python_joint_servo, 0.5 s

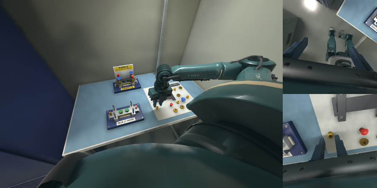R joints 63 80 -76 130 -102 83 -113, 323 -316 47, 0 0 -100, -29 -96 0, 26. L joints 148 56 -109 121 -48 99 -116, 300 217 337, 0 0 -100, 0 -100 0, 110. Torso joints 452. Base. Head -34 46. Camera 96 -46 478, 58 -40 -71, -57 -82 0
right.servo_j([1.104, 1.399, -1.333, 2.267, -1.773, 1.447, -1.974])
right.gripper.move(0.026)
left.servo_j([2.582, 0.969, -1.906, 2.116, -0.836, 1.736, -2.027])
left.gripper.move(0.110)
torso.move(0.452)
base.move(0.000, 0.000, 0.000)
head.move(-0.601, 0.795)

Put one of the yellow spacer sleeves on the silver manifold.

right.servo_j([1.083, 1.400, -1.345, 2.257, -1.796, 1.424, -1.980])
left.servo_j([2.582, 0.968, -1.906, 2.116, -0.836, 1.736, -2.027])
head.move(-0.599, 0.794)
